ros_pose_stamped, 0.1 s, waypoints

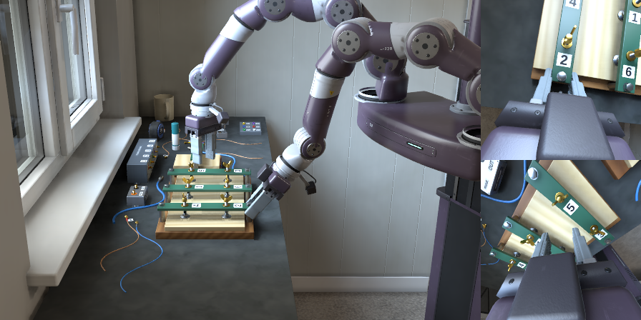R 462 -424 123, 1 1 -100, -89 -46 -1, 43. L 420 -194 55, 57 -24 -79, -38 -92 0, 34. Base. Camera 981 1051 687, -37 -86 -34, -92 39 0
right_pose: {position: {x: 0.4622, y: -0.4242, z: 0.1227}, orientation: {x: -0.854, y: 0.520, z: -0.001, w: 0.005}}
right_gripper: {position: 0.0427}
left_pose: {position: {x: 0.4196, y: -0.1937, z: 0.0546}, orientation: {x: 0.927, y: -0.185, z: 0.320, w: 0.065}}
left_gripper: {position: 0.0339}
base: {forward: 0.0000, left: 0.0000, turn_left: 0.000}

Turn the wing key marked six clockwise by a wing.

right_pose: {position: {x: 0.4546, y: -0.4058, z: 0.1217}, orientation: {x: -0.952, y: 0.306, z: 0.000, w: 0.005}}
left_pose: {position: {x: 0.4193, y: -0.1939, z: 0.0554}, orientation: {x: 0.926, y: -0.191, z: 0.320, w: 0.067}}
left_gripper: {position: 0.0000}
